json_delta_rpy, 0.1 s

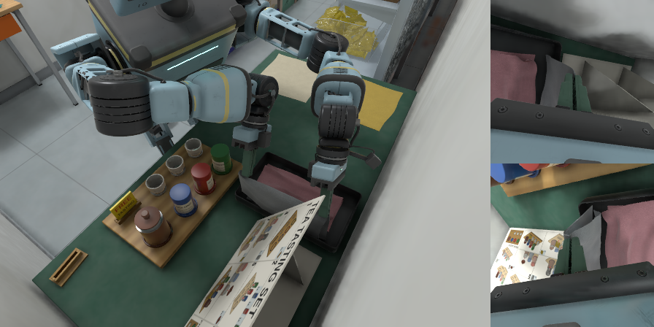R 479 -75 129, 28 -45 -84, -20 83 -52, 1. L 687 -19 131, 38 -42 -82, 20 -83 52, 2. Base. Camera 833 -352 729, -49 38 -78, 65 76 -4

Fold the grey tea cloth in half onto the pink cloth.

{"right": {"position": {"x": -0.9, "y": 2.6, "z": -3.1}, "grip": 0.00}, "left": {"position": {"x": -0.9, "y": 2.8, "z": -2.7}, "grip": 0.00}}
